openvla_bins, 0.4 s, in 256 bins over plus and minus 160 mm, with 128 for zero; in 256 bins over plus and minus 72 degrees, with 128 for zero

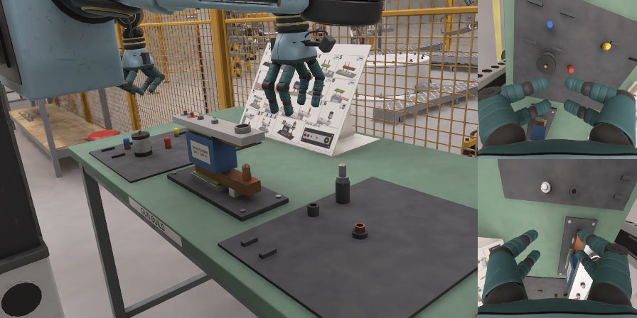R 109 -108 836, 8 94 34, -75 28 -60, 58, tips 19 -36 131, 19 38 131, -19 38 131, -19 -37 131. L -270 -177 1222, 9 94 34, 64 -31 70, 18, tips 19 17 109, 19 -17 109, -19 -16 109, -19 17 109. Base. Camera 381, -9 -94 -33

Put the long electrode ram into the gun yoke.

167 174 127 129 134 130 62 128 137 128 128 120 128 128 120 128 128 136 128 128 128 128 128 128 128 40 128 128 128 128 128 128 128 128 128 128 128 128 128 128 128
